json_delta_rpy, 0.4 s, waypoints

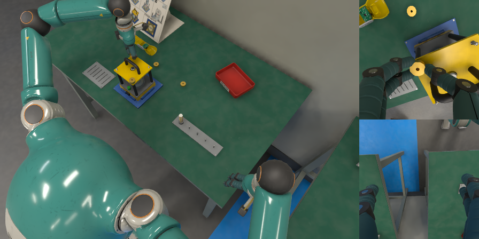R 322 -427 203, 1 1 -100, 0 100 1, 126, tips 0 -75 146, 12 74 147, -12 74 147. L 511 254 152, 0 0 -100, -48 -88 0, 13, tips 0 15 144, 12 -14 146, -12 -15 145. Base. Camera 98 -376 968, 33 31 -89, 65 -76 -2

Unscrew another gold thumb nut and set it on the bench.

{"right": {"position": {"x": 0.1, "y": -0.1, "z": 0.1}, "index": {"index_x": 0.0, "index_y": -0.1, "index_z": 0.0}}, "left": {"position": {"x": 2.1, "y": -0.3, "z": 1.2}, "rotation": {"roll": 0.0, "pitch": 0.0, "yaw": 50.5}, "grip": 0.00, "thumb": {"thumb_x": 0.0, "thumb_y": -17.2, "thumb_z": -7.0}, "index": {"index_x": 0.0, "index_y": 13.0, "index_z": -5.0}, "middle": {"middle_x": 0.0, "middle_y": 13.2, "middle_z": -4.0}}}
